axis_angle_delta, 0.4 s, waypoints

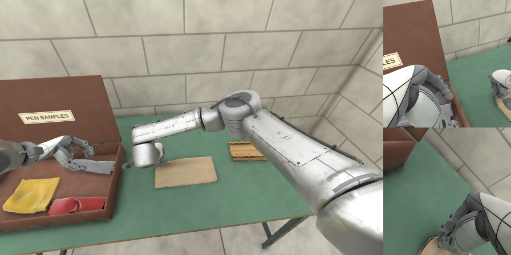R 606 86 856, 3 -16 -99, 100 0 3, 0, tips 17 40 135, 26 53 135, 6 53 135, -11 44 62. L 518 309 1034, 0 -42 -91, -100 -1 0, 39, tips 14 -23 134, 25 -78 135, 7 -79 135, -11 -44 71. Base. Camera 135 -8 1511, 72 -9 -69, -12 -99 0

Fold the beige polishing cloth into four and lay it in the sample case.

right position: -2.1 -0.8 5.0; rotation: 0.98 0.16 0.08 10.4; thumb: 0.2 2.0 -0.8; index: -0.3 -1.0 -0.4; middle: 0.0 -0.7 -0.4; ring: 0.0 0.2 -0.2
left position: 0.0 0.0 0.1; rotation: 0.96 -0.19 0.19 0.1; gripper: 4.0; thumb: 0.0 0.0 0.0; index: 0.0 0.0 0.0; middle: 0.0 0.0 0.0; ring: 0.0 0.0 0.0
base: 0.0 0.0 0.0
